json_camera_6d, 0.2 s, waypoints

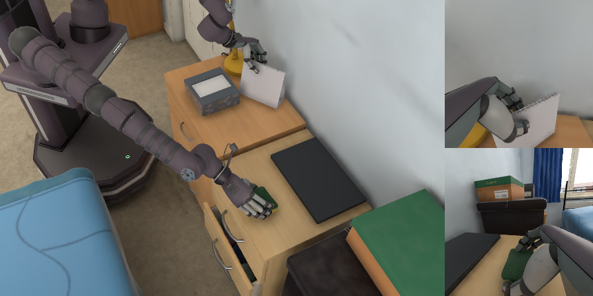R 137 164 1348, 70 37 61, 35 57 -74, 66, tips 16 2 139, 21 80 140, 4 87 141, -13 94 136, -27 80 121. L 138 -301 1557, 44 80 41, -66 60 -46, 15, tips 15 -27 139, 21 -56 140, 4 -56 141, -12 -54 137, -28 -54 121. Camera 1169, 0 -62 -78
{"right": {"position": [0.137, 0.164, 1.348], "rotation": [0.621, -0.737, -0.266, 0.353, 0.567, -0.744], "gripper": 0.066, "thumb": [0.016, 0.002, 0.139], "index": [0.021, 0.080, 0.140], "middle": [0.004, 0.087, 0.141], "ring": [-0.013, 0.094, 0.136], "little": [-0.027, 0.080, 0.121]}, "left": {"position": [0.138, -0.301, 1.557], "rotation": [0.614, 0.065, -0.786, -0.655, 0.598, -0.462], "gripper": 0.015, "thumb": [0.015, -0.027, 0.139], "index": [0.021, -0.056, 0.140], "middle": [0.004, -0.056, 0.141], "ring": [-0.012, -0.054, 0.137], "little": [-0.028, -0.054, 0.121]}}

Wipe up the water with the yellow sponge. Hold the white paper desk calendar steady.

{"right": {"position": [0.137, 0.164, 1.348], "rotation": [0.621, -0.737, -0.266, 0.354, 0.567, -0.744], "gripper": 0.052, "thumb": [0.015, 0.007, 0.139], "index": [0.021, 0.080, 0.140], "middle": [0.004, 0.083, 0.141], "ring": [-0.013, 0.092, 0.136], "little": [-0.027, 0.081, 0.121]}, "left": {"position": [0.139, -0.301, 1.557], "rotation": [0.615, 0.065, -0.786, -0.655, 0.598, -0.462], "gripper": 0.000, "thumb": [0.015, -0.031, 0.138], "index": [0.021, -0.055, 0.140], "middle": [0.004, -0.054, 0.140], "ring": [-0.013, -0.053, 0.137], "little": [-0.028, -0.054, 0.121]}}
